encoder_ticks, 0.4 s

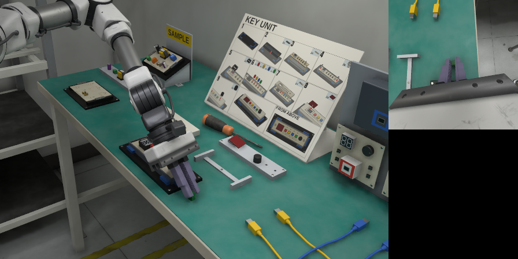R joints -29 92 113 130 126 36 -36, 551 -329 23, 9 -62 -78, -99 -16 1, 10. Torso joints 641. Base. Camera 101 -936 602, 52 70 -49, 81 -59 2
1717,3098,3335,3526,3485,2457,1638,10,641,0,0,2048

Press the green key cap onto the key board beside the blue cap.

1713,3117,3319,3536,3460,2458,1642,0,640,0,0,2048
